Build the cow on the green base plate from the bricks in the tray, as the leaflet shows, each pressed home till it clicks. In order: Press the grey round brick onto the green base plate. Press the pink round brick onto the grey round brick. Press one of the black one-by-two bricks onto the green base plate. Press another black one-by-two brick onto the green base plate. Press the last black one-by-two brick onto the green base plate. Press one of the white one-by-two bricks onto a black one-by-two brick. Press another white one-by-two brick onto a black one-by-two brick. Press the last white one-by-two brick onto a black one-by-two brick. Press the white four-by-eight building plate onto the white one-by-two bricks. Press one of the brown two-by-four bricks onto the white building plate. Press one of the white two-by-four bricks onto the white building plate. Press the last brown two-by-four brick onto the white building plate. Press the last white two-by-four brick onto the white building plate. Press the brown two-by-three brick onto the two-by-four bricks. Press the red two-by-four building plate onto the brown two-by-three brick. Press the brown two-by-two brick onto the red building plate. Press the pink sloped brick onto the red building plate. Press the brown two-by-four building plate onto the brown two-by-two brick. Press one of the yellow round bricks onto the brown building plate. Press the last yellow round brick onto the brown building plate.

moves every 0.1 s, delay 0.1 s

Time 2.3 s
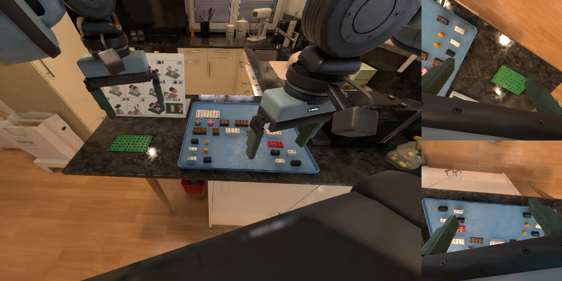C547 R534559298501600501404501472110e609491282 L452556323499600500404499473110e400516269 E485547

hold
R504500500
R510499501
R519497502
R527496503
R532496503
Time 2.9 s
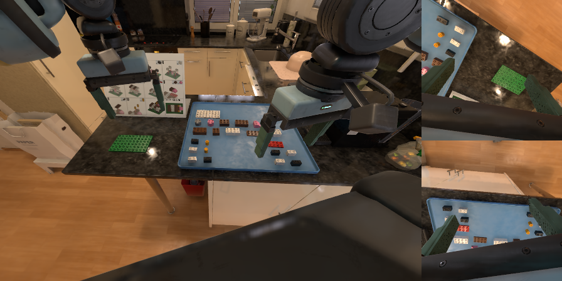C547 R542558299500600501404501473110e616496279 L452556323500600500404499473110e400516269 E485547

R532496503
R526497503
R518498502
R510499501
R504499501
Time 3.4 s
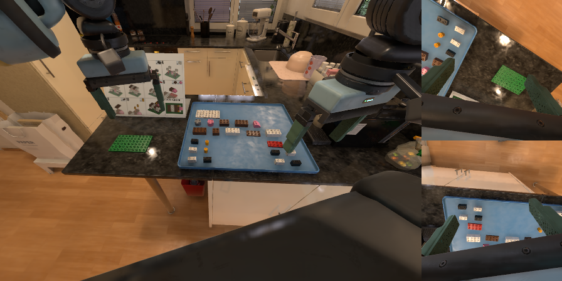C547 R554557300500600500404500472110e627506274 L452556323500600500404499473110e400516269 E485547

hold
R500500500
hold
B501498498
B503494492
B506488484
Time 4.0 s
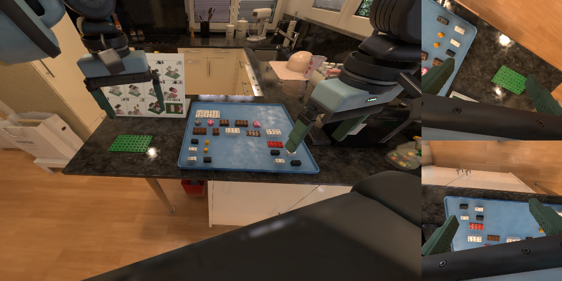C547 R555557300501600501404501473110e628506274 L452556323500600500404500473110e401516271 E485547

B509482476
B511476470
B513472464
B514469459
B515466456
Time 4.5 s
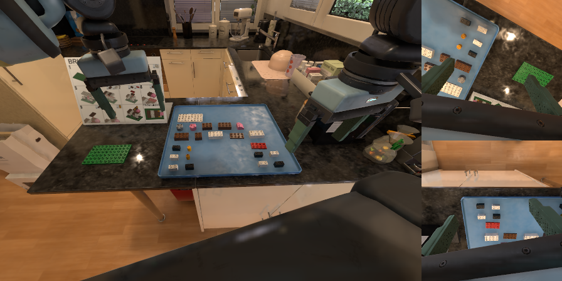C547 R555557300501600501404501473110e630506273 L452556323500600500404499473110e403516273 E485547

B516465454
B516464454
B516465455
B515467457
B513470461
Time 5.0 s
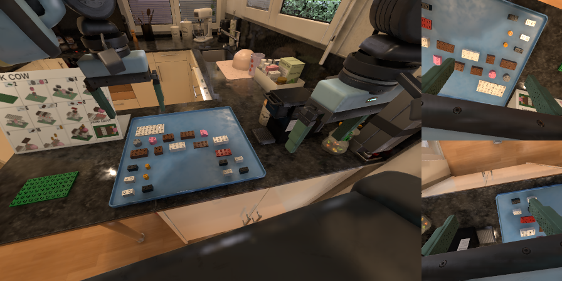C548 R555557300501600500404501473110e629506273 L452556323499600499404499473110e402516272 E485547

B512474466
B510479472
B508484478
B505490486
hold
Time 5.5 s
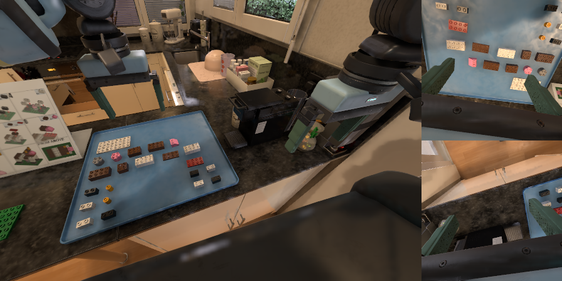C548 R555557300500600500404501472110e627506273 L452556323499600499404499473110e400516270 E485547

hold
hold
hold
hold
hold
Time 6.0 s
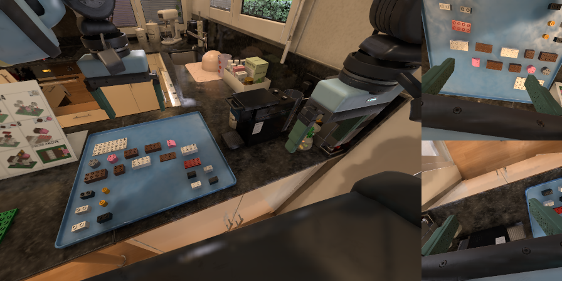C547 R555557300501600501404501473110e627506274 L452556323500600500404499473110e400516269 E485547

hold
hold
hold
hold
E501500
E516499
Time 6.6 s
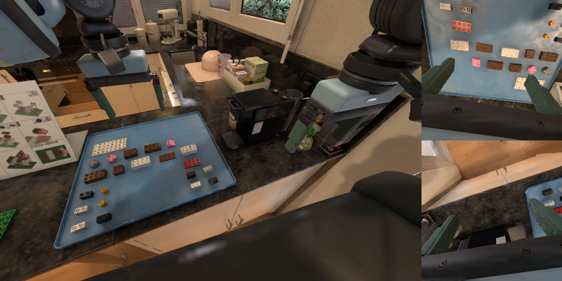C547 R555557300501600500404501473110e627506274 L452556323499600500404499473110e400516269 E485547

E544496
E579493
E608490
E623489
E620489
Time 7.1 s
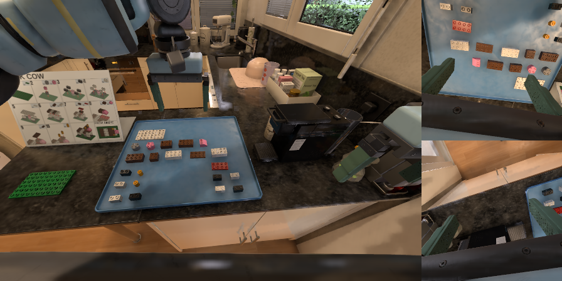C545 R579558272501600500401501514110e634507219 L494557334499600500401499514110e425517306 E508545

E601491
E568494
hold
hold
hold
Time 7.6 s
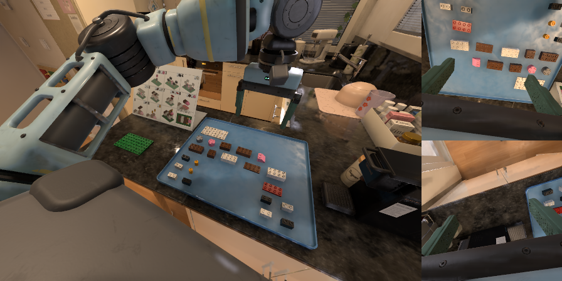C543 R589558240501600500412501548110e621507171 L532558329499600500413499549110e458517328 E529543

hold
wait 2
L494505506500500500460
L488511513500500500460
L479519522500500500460
L472524529500500500460
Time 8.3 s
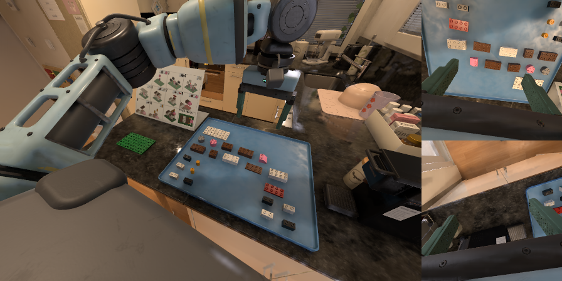C543 R589558240501600500413501549110e621507170 L529561332499600500413499549084e453521330 E530543

L466529535500499500466
L464531537e466517507
L463532538e467518505
L463532538e468518503
L463532538e470517501
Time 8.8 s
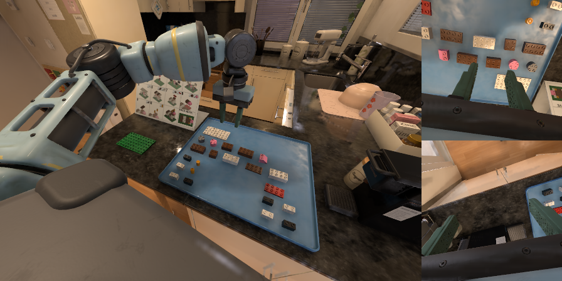C543 R589558240501600500413501549110e621507170 L510577351500600500412500548043e435531333 E530543

L463533538e473518500
L463533537e476517499
L465535535e481517499
L472536530e487516499
L479538522501499499500
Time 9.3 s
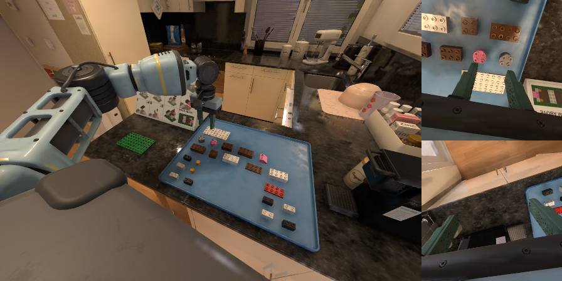C543 R589558240501600500413501549110e621507170 L490596371500600499412500548043e424540333 E530543

L489532512
L497522503500500500500
L501511500
L501505499
L500501500
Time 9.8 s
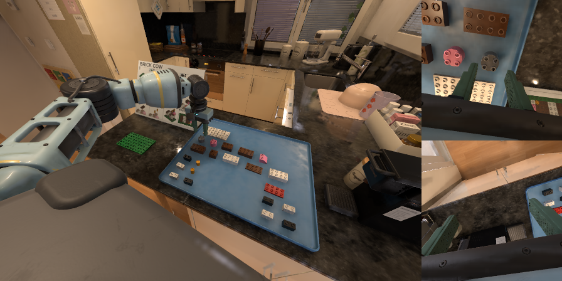C543 R589558240501600500413501549110e621507170 L486609375500600500412500548043e423545333 E530543

hold
hold
hold
L502504498
L502510496500500501500
L501515497
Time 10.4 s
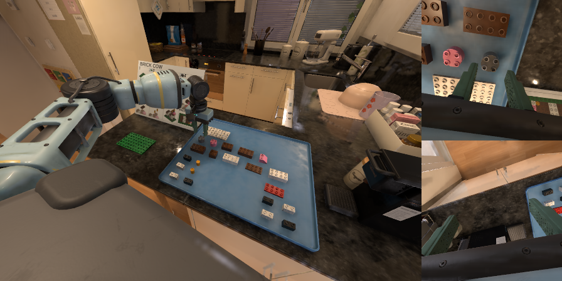C543 R589558240501600500413501549110e621507170 L486610375500600500412500548043e423546333 E530543

L501517499
L500514500
L500510500
L500506501
L500503500500501500477
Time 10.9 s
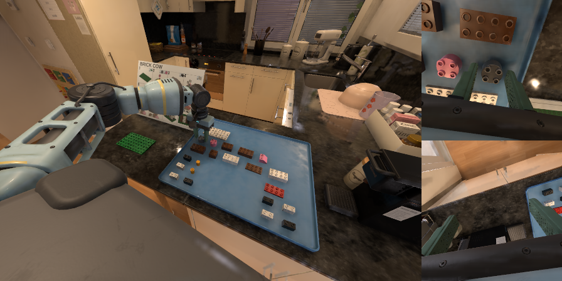C543 R589558240501600500413501549110e621507170 L487617374499600500412500548043e424549334 E530543

hold
hold
hold
L500498500
L500491500
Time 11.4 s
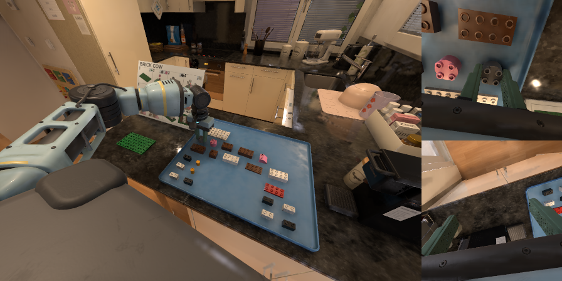C543 R589558240501600500413501549110e621507170 L487617374499600500413500549029e424549333 E530543

L498481500500501500500
L489472500500507500500e488485497
L478470499500515500500
L463479498500523500500
L451491498499528500500
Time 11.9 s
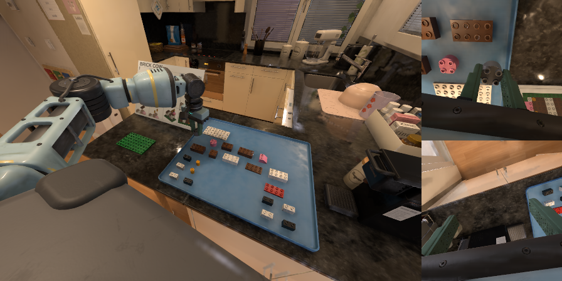C543 R589558240501600500413501549110e621507170 L477605374499600500425499566029e414544331 E530543

L445498498499529500500
L445501498500530501500
L446502498501530501500e462500479
L446501497500530500500
L446501497500530500500
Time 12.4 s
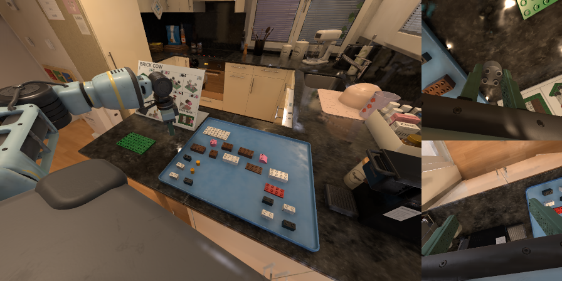C543 R589558240501600500413501549110e621507170 L447605372500600500472500596029e392545319 E530543

L445502498500530500500
L445502498500531500500
L446502498500531500500
L448503498500529501500
L453506498500525501500
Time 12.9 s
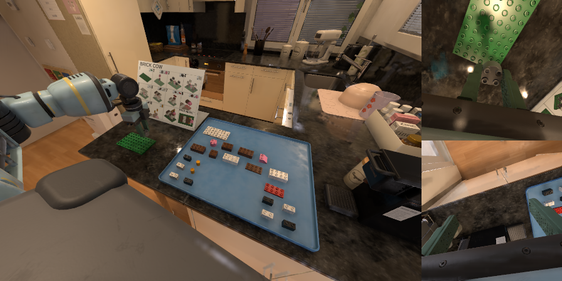C543 R589558240501600500413501549110e621507170 L418606370500600500528500596029e377547306 E530543

L467513498500516500500
L482517499
L492514500
L498508500
L500503500
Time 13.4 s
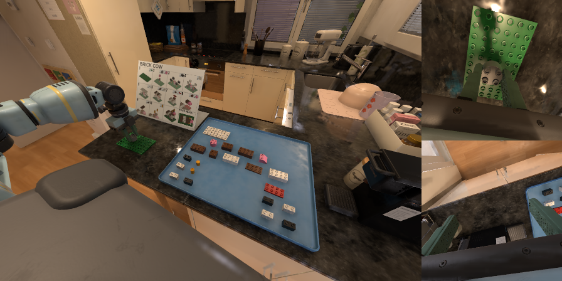C543 R589558240501600500413501549110e621507170 L408612369500600500541500591029e374549302 E530543

L501502500
hold
hold
hold
L501502502
L501504503500501501500
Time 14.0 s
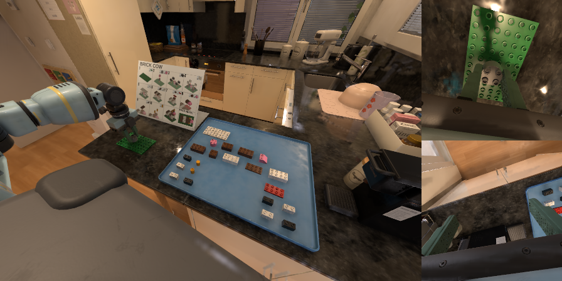C543 R589558240501600500413501549110e621507170 L408613370500600500541500591029e374549302 E530543

L501506502
L500506501499500500500
hold
L500501500500500500500
hold
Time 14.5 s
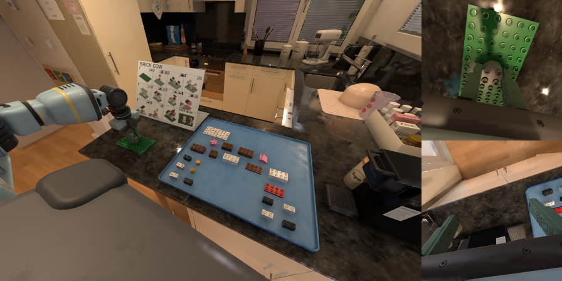C543 R589558240501600500413501549110e621507170 L408615370500600499541501591029e375549303 E530543

hold
L500501499
L500502499
L500504500
L500507500
L500509500
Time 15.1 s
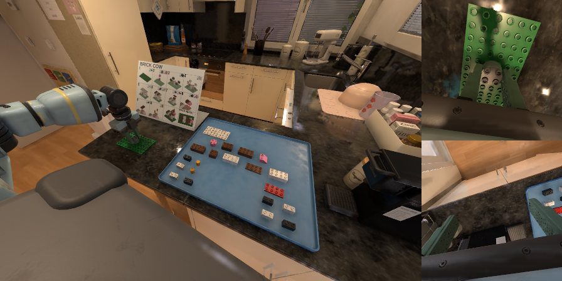C543 R589558240501600500413501549110e621507170 L408617370500600499541501591029e375549303 E530543

L500513500499500501500
L500511500
hold
hold
L500506500499500500500
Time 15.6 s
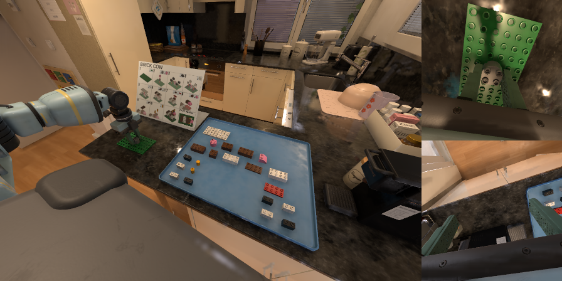C543 R589559240501600500413501549110e621507171 L408617371499600499541501591029e375549304 E530543

L500503500500500500500
L500501500
L500500500500500500510
L500500500500500500509
hold
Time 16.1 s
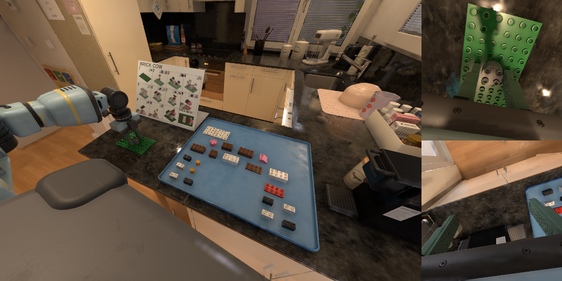C543 R589558240501600500413501549110e621507170 L408617370499600499541501591039e375549303 E530543

hold
L500499500
L500491500
L504481500
L520475499
L538476498500501499505
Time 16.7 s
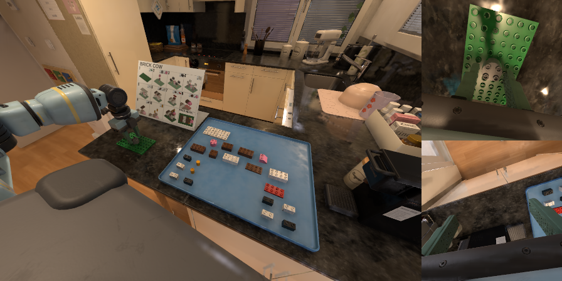C543 R589558240501600500413501549110e621507170 L410612370499600500541501591038e376548304 E530543

L552484498e517492521
L560492498e523493524
L563495499e528495527
L563499497e532496528
L564498497500501500500e536496528
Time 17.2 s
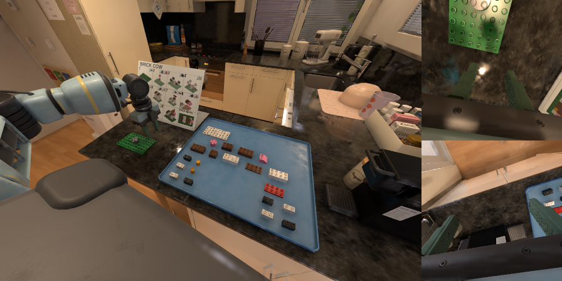C543 R589558240501600500413501549110e621507170 L440605369500600500542501591043e389545317 E530543

L564497497e540496527
L564497497e541496524
L563498497e544496522
L562498497e548497520
L562497498500501499500e550497517
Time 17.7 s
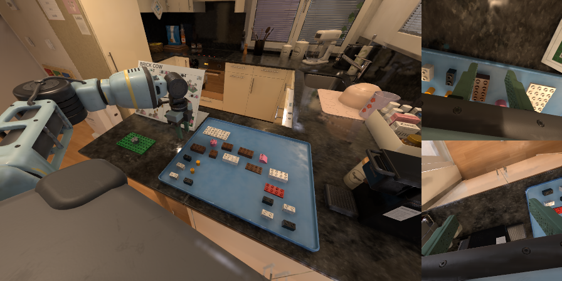C543 R589558240501600500413501549110e621507170 L475604368499600500543501590043e413543330 E530543

L558502498
L551507497
L534511499
L517514500
L506510500
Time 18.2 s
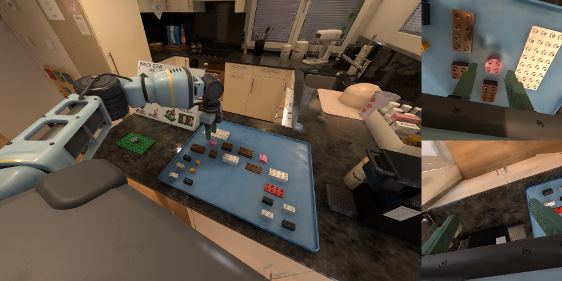C543 R589558240501600500413501549110e621507170 L500607368500600499543501590043e432545335 E530543

L501504500
hold
hold
hold
L500505500500501500500
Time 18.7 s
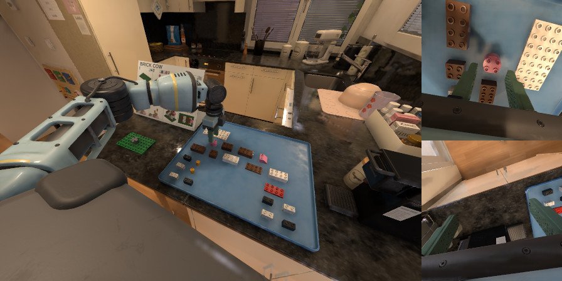C543 R589558240501600500413501549110e621507170 L501609368500600500543500590043e432546335 E530543

L500510500500501501500
L500515500
L500516500
L500514500
L500511500e501501500
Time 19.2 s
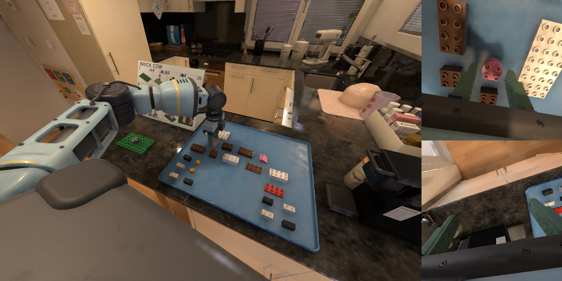C543 R589558240501600500413501549110e621507170 L501616367499600500544501590043e433549335 E530543

L500506500
L500502500500500500477
L500501500
hold
hold
